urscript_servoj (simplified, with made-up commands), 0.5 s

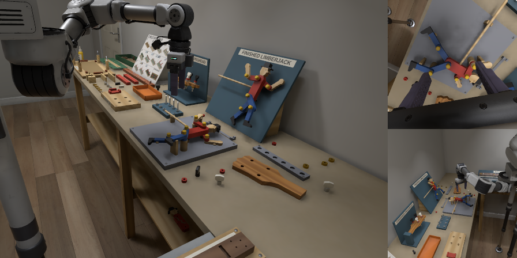R joints -57 111 77 122 65 90 -14, 620 -55 202, 0 0 -100, 79 61 0, 80. Torso joints 636. Base. Camera 122 -712 440, 60 68 -43, 77 -64 5
servoj([-1.0011, 1.9357, 1.3398, 2.1228, 1.1403, 1.5700, -0.2522])
rq_move(69)
set_torso([0.636])
set_base([0.000, 0.000, 0.0000])

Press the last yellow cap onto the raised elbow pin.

halt
